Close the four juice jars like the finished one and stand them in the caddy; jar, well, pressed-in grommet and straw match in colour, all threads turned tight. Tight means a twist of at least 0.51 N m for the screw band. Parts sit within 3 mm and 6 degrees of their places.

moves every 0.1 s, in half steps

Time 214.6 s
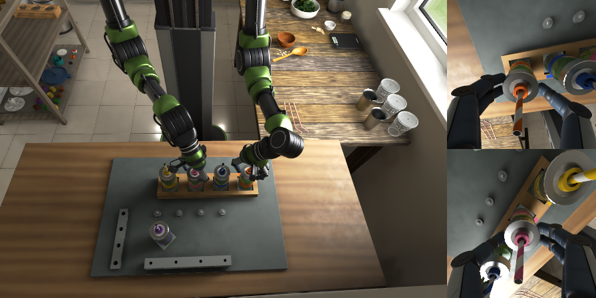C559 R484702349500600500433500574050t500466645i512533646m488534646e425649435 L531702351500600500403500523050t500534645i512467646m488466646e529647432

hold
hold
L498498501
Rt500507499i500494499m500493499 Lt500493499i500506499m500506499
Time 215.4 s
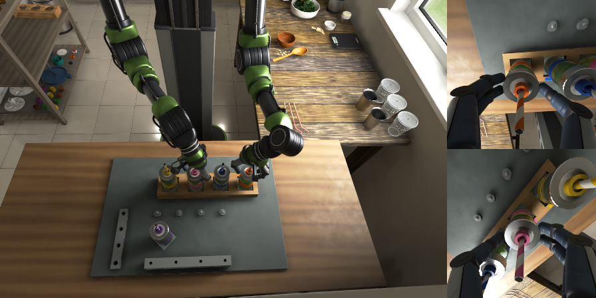C559 R484702349499600500421499561055t500464645i512536646m488536647e425648434 L531702351500600501400500504055t500536645i512465646m488464646e529648433

R500498503500400500500t500496500i500503500m500504500 L498498501500400500500t500503500i500496500m500496500
R500500503502394499500m500503500 L498498501499396498500t500503500
R498498501500394497500i500503500 L498498501499394498500i500498500m500499500
R498498501500394497500i500502500 L498498501497394500500t500502500
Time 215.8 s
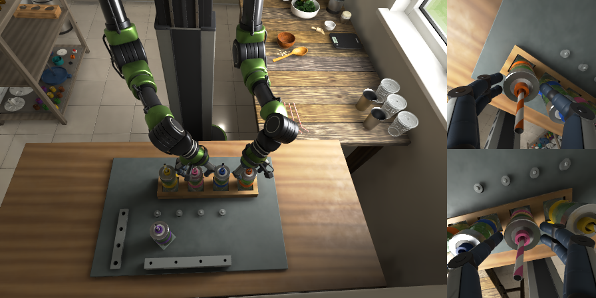C559 R484702349499600500400499501061t500461645i512538646m488539646e427647428 L531702351500600501418501443061t500539645i512462646m488461646e527650443

R498498501500394500500 L498498501497394500500
R500498503500410500500t500508501i500492500m500492500 L498498501497412500500t500492500i500508500m500508500
R500498503500446500500t500503500i500498500m500498500 L498498501498446501500t500497500i500502500m500502500
Rt500513498i500490499m500490499 Lt500486498i500510499m500510499
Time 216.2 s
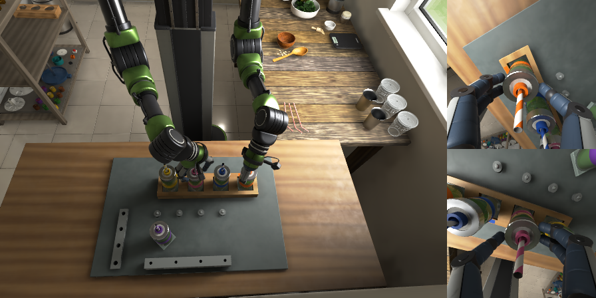C559 R484702349500600500411499455054t500464645i512536647m488536647e430643419 L531702351500600500453500412054t500536645i512465646m488464647e525651451

R498498501500494500500t500504500i500497500m500497500 Lt500500501i500505500m500501500
Rt500517497i500486498m500486498 L498498504499498498500t500499500i500501500
R498498501t500528491i500477494m500477494 Lt500487497i500510498m500511498
R498500501500512500500t500533487i500472492m500473492 L497500502500512500500t500472491i500520495m500521495
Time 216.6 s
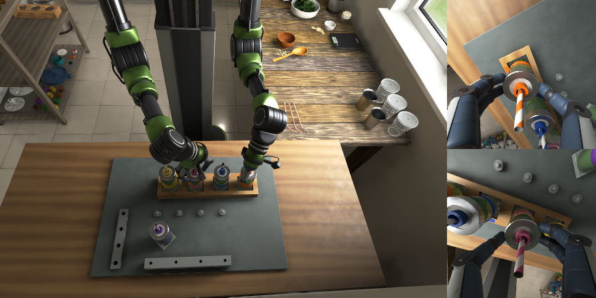C559 R484702349500600500411499454050t500468645i512534646m488534646e430643419 L531702351500600500454500411050t500534645i512467646m488466646e525651452

R498500501500540500500m500473492 L498502501500540500500t500465487i500527493m500527493
R498502501500564500500t500533487i500471492m500472492 L498502501500564500500t500467488
R500502503500578500500 L500500503500578500500i500528492m500528492
R498500501499574498500 L498500504500574500500
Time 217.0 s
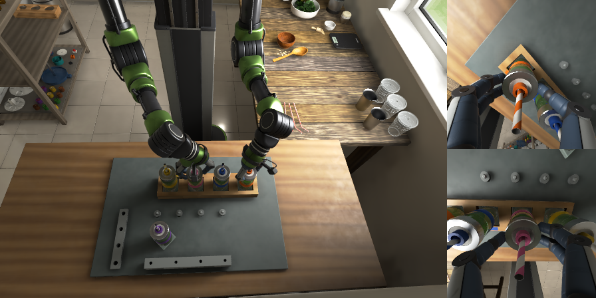C559 R484702349499600500401499489049t500468644i512534646m488534646e428645424 L531702351501600500424501435048t500532644i512467646m488466646e526651448

R498500501499562498500 L500500503501562502500
R498500501499544498500 L498500501501542502500
L498500501500524500500
L498500501
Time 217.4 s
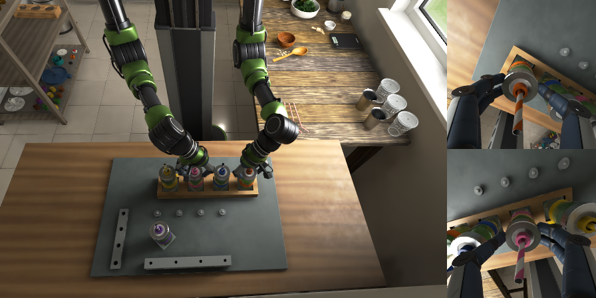C559 R484702349499600500401499513048t500468644i512533646m488535646e427647428 L531702351500600501411501454048t500532644i512467646m488466646e527650443

Ri500473492m500470491
hold
hold
R500500503500514500500 L498500501498512501500
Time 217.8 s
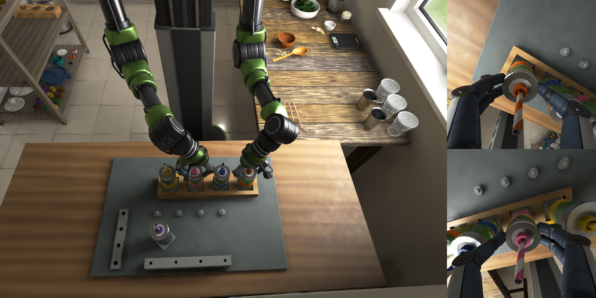C559 R484702349499600500401499513048t500468644i512533646m488534646e427647428 L531702351501600500411501455048t500532644i512467646m488466646e527650443

R500500503500522500500 L498500501498522501500
R498500504502520499500 L498500501500520500500
hold
hold
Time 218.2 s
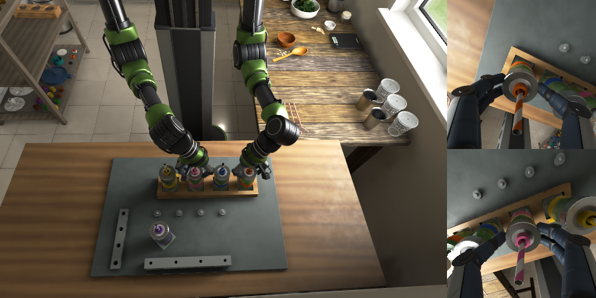C559 R484702349499600500402499521048t500468644i512532646m488535646e426647429 L531702351501600501408501462048t500532644i512467646m488466646e527650442

R500500503499506498500 L498500501498506501500
hold
hold
Rt500525492i500480495m500476494 L498498501t500475492i500521495m500521495
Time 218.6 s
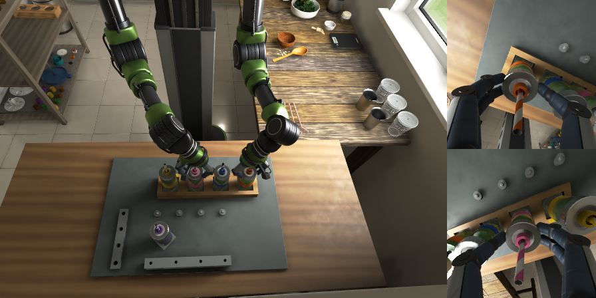C559 R484702349500600499402500522048t500468644i512532646m488535646e426647429 L531702351500600500407500463048t500532644i512467646m488466646e527650442

R499498506t500509498i500493499m500492499 Lt500491498i500507499m500507499
Rt500499500i500501500m500501500 L498496501t500501500i500499500m500499500
R499494506t500498500i500502500m500502500 L498494501t500502500i500498500m500498500
R500482503t500497500i500503500m500503500 L500480503t500503500i500497500m500497500
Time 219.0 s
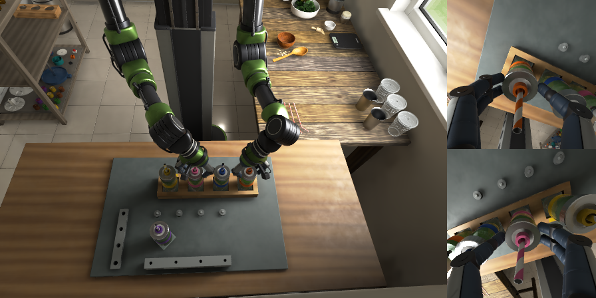C559 R484702349500600500403500523053t500466645i512534646m488537646e426647430 L531702351500600500407500463053t500534644i512464646m488464646e527650442

R499466506500502500500t500497500i500504500m500504500 L501462504500502500500t500504500i500497500m500497500
R498450521t500495500i500505500m500503500 L498434518m500497500
R497444544t500496501m500501500 L497416537t500503500m500499500
R495450575i500502500 L495416565t500502501
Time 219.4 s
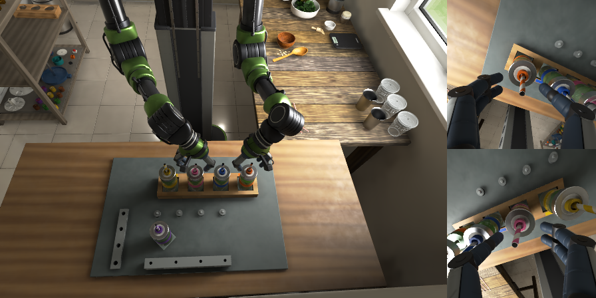C559 R484693353500600500403500524061t500461645i512539646m488540646e425648432 L531690354500600500407500464059t500538644i512462646m488461646e527650443

R495460600 L493426586t500502501
R494472615 L494446598
R492480616 L494460595
R493486611 L496476577
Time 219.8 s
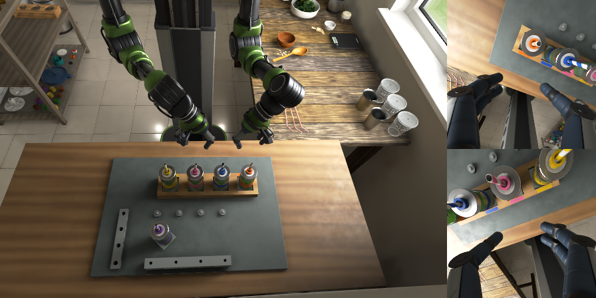C559 R483688371500600499403500524062t500460645i512539646m488540646e419651445 L530681369500600499407500464061t500540645i512462646m488461646e524651455

R494490598 L496486552
R495494575 L497496527
R497498551 L498498511
R498498528
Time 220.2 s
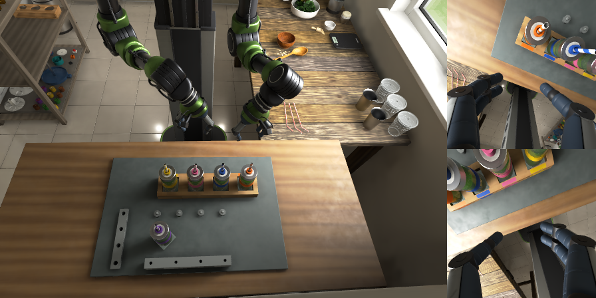C559 R482687386500600499403500524062t500460645i512539646m488540646e412651455 L529680376500600500407500464061t500540645i512462646m488461646e523651461

hold
hold
hold
hold
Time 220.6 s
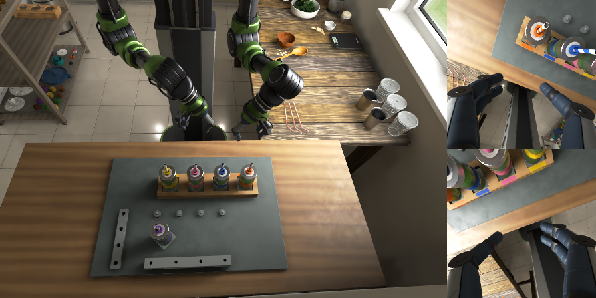C559 R482687386500600500403500524062t500460645i512539646m488540646e412651456 L529680376500600500407500464061t500540645i512462646m488461646e523651461

hold
hold
hold
hold
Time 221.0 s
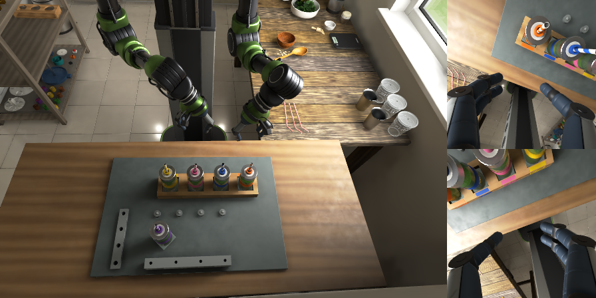C559 R482687386500600500403500524062t500460645i512539646m488540646e412651456 L529680376500600500407500464061t500540645i512462646m488461646e523651461

hold
hold
hold
hold
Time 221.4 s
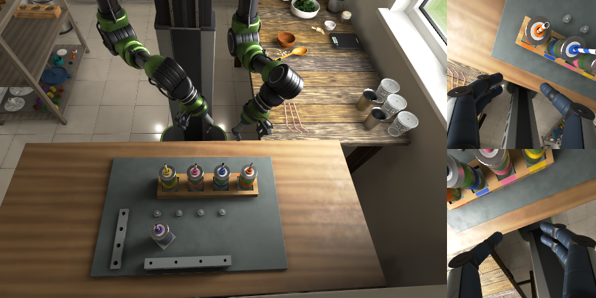C559 R482687386500600500403500524062t500460645i512539646m488540646e412651456 L529680376500600500407500464061t500540645i512462646m488461646e523651461

hold
hold
hold
hold
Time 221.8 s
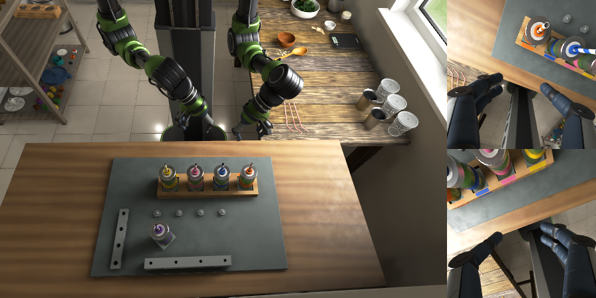C559 R482687386500600500403500524062t500460645i512539646m488540646e412651456 L529680376500600500407500464061t500540645i512462646m488461646e523651461

done
